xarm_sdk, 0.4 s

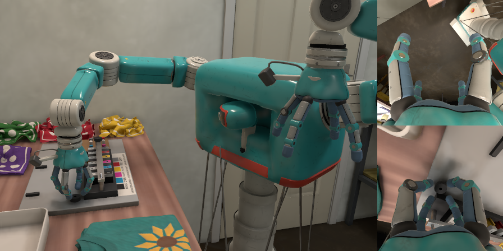R 542 -194 50, 1 1 -100, -69 -72 -1, 39, tips 0 -26 123, 26 0 123, 0 26 123, -26 0 123. L 317 333 301, 1 1 -100, 0 -100 -1, 126, tips 0 73 123, 73 0 123, 0 -73 123, -73 0 123. Base. Camera 817 598 488, -62 -73 -30, -77 64 3
right.set_servo_cartesian([541.6, -193.7, 50.4, -179.3, -0.3, -43.9])
right.set_gripper_position(262)
right.move_thumb(0.0, -26.1, 122.9)
right.move_index(26.0, 0.0, 122.9)
right.move_middle(0.0, 26.1, 123.0)
right.move_ring(-26.2, 0.0, 123.2)
left.set_servo_cartesian([316.6, 332.7, 300.8, -179.6, -0.5, -0.1])
left.set_gripper_position(850)
left.move_thumb(0.0, 72.7, 123.1)
left.move_index(72.8, 0.0, 123.1)
left.move_middle(0.0, -72.8, 123.1)
left.move_ring(-72.8, 0.0, 123.1)
base.move(0.0, 0.0, 0.0)

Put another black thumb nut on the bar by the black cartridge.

right.set_servo_cartesian([541.9, -195.3, 33.4, -179.3, -0.3, -43.9])
right.set_gripper_position(260)
right.move_thumb(0.0, -26.4, 123.6)
right.move_index(25.7, 0.0, 123.4)
right.move_middle(0.0, 25.7, 123.1)
right.move_ring(-26.3, 0.0, 123.5)
left.set_servo_cartesian([316.5, 332.6, 300.9, -179.6, -0.5, -0.1])
